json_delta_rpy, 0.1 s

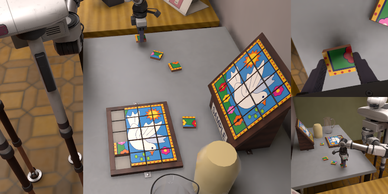R 614 78 53, 0 0 -100, -28 -96 0, 50. Base. Camera 89 -1083 960, 29 62 -73, 90 -43 -1

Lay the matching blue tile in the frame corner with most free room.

{"arm": {"position": {"x": -12.1, "y": -22.9, "z": 2.5}, "grip": 0.42}}
